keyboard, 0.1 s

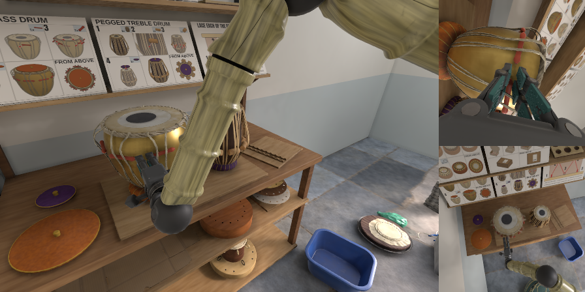R -213 342 557, -50 -3 87, -4 -100 -5, 13. Base. Camera 581, 0 46 89, 100 -1 0

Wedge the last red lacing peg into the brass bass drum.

> x13
